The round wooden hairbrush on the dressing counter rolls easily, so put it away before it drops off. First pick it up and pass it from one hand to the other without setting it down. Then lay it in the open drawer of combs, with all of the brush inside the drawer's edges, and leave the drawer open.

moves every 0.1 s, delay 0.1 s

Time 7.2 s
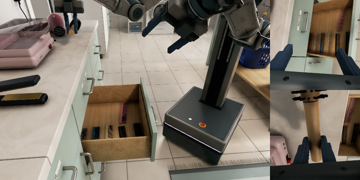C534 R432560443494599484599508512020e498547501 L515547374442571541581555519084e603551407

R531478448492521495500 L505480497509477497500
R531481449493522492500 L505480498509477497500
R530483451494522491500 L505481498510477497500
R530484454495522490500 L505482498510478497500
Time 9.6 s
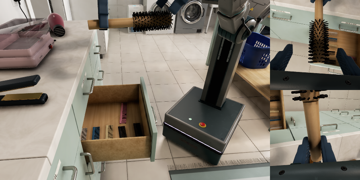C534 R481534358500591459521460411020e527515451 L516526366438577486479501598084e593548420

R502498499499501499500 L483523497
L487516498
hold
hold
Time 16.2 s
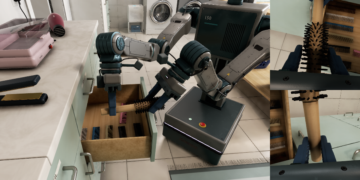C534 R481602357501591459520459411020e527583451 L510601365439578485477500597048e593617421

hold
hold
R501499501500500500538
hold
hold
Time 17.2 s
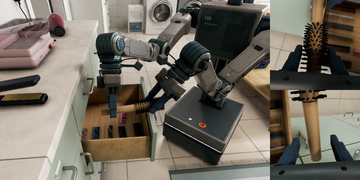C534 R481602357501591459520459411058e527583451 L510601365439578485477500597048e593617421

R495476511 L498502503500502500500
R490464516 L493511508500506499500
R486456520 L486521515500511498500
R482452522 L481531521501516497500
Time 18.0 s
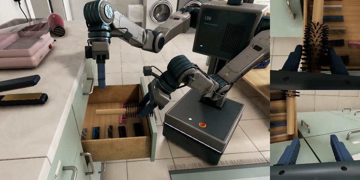C534 R471578368501591459520459411058e519571455 L501617375441581504506500600048e592618424

R490476512 L479539525502524496500
L480539525502524496500
R498493504 L480541524501524496500
L479544525501524496500
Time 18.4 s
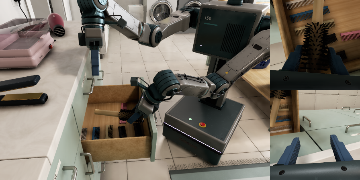C534 R468573371501591459520459411058e517566456 L494630383449584521533496594048e590614422

L479546525501521497500
L480547523501515498500
L482546519
L486544513
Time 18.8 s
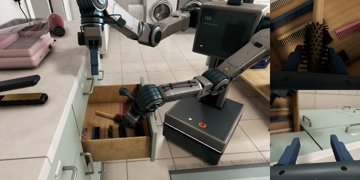C534 R468573371501591459520459411058e517566456 L486646390457585531550494586048e587607421

L490539509
L493534507
L495528506
L497522505
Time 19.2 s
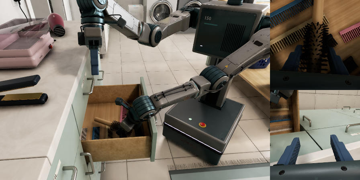C534 R468573371501591459520459411058e517566456 L483657393457585531551494586048e586605420

L499515504500501500500
hold
L502501502
hold
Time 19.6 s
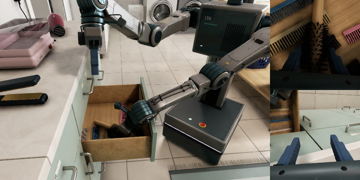C534 R468572371501591459520459411058e517566456 L482662394457584532551494586048e585599418

hold
hold
L503501502499500499522
hold
hold
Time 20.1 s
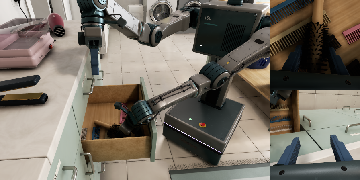C534 R468572371501591459520459411058e517566456 L482662394457584532551494586048e585599418

L503500501
L502496500
L501491499500499501500
L500485497499499502500
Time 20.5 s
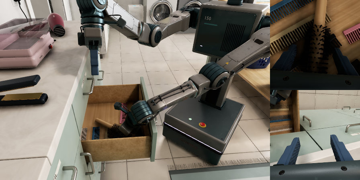C534 R468573371501591459520459411058e517566456 L482662394457585531551494586070e585599418

L502475495500500501500
L504464494
L505450492501500499500
L505441491
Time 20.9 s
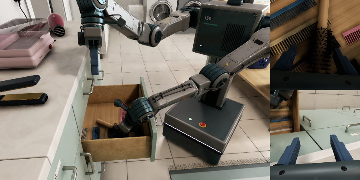C534 R468573371501591459520459411058e517566456 L482655392457585531551495586070e585601419

L504434491
L503432492
L503432495
L502434497
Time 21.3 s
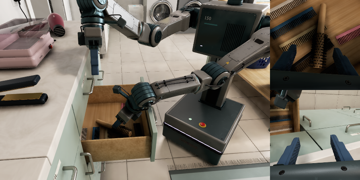C534 R468573371501591459520459411058e517566456 L483634389457585531551494586070e584596417

L502441498
L502451499
L502468500
L501482500
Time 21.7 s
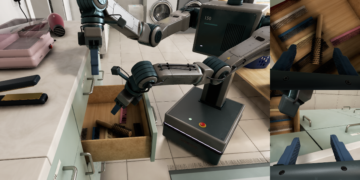C534 R468573371501591459520459411058e517566456 L483616388457585531551494586070e583590416

hold
hold
hold
hold
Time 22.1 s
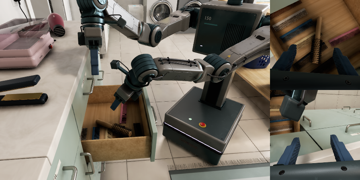C534 R468573371501591459520459411058e517566456 L483614388457585531551494586070e583589415

hold
hold
hold
hold
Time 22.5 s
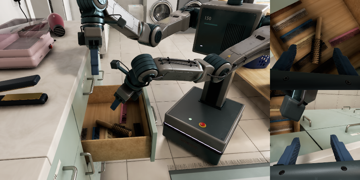C534 R468573371501591459520459411058e517566456 L483614388457585531551494586070e583589415

hold
hold
hold
hold
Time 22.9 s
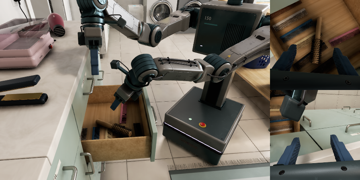C534 R468573371501591459520459411058e517566456 L483614388457585531551494586070e583589415

done
